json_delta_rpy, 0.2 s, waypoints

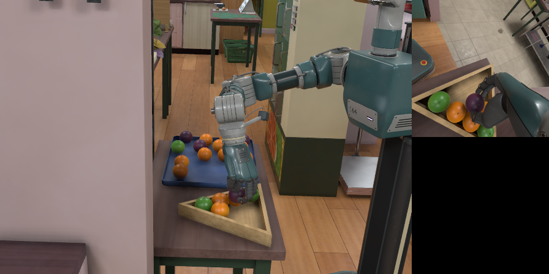R 514 81 843, 5 -32 -95, -17 93 -32, 37, tips 14 19 124, 24 71 125, 6 70 125, -10 43 56, -22 42 51. Camera 974 1044 1419, -33 -87 -37, -94 34 3

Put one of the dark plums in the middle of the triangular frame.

{"arm": {"position": {"x": -0.8, "y": 1.6, "z": -4.4}, "rotation": {"roll": 0.6, "pitch": 0.0, "yaw": -0.1}, "grip": 0.23, "thumb": {"thumb_x": 1.0, "thumb_y": 10.0, "thumb_z": -1.0}, "index": {"index_x": -0.9, "index_y": -6.7, "index_z": -1.2}, "middle": {"middle_x": -0.2, "middle_y": -5.6, "middle_z": -1.0}, "ring": {"ring_x": -0.2, "ring_y": 0.3, "ring_z": -0.2}, "little": {"little_x": 0.4, "little_y": 0.0, "little_z": 0.0}}}
